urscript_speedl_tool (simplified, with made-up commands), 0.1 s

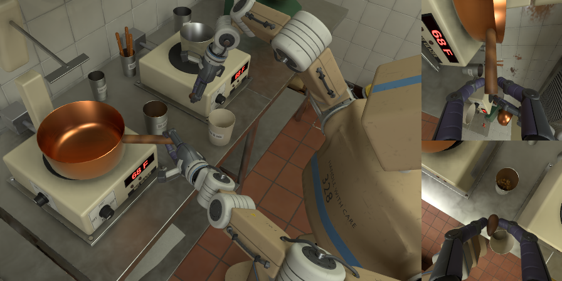R 1 735 803, -32 95 2, 8 1 100, 16, tips 0 -15 145, 0 18 146. L -63 720 611, -50 27 82, -17 -96 22, 18, tips 0 16 145, 0 -18 146. Camera 961, 5 76 65, 100 -7 0

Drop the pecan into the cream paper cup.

right: speedl(in_tool([-0.204, 0.090, 0.026, 0.04, -0.22, -0.15]), a=5)
right: rq_move(253)
right: set_thumb([0.000, 0.000, 0.000])
right: set_index([0.000, 0.000, 0.000])
left: speedl(in_tool([0.000, 0.000, 0.000, 0.00, 0.00, 0.00]), a=5)
left: rq_move(249)
left: set_thumb([0.000, 0.000, 0.000])
left: set_index([0.000, 0.000, 0.000])
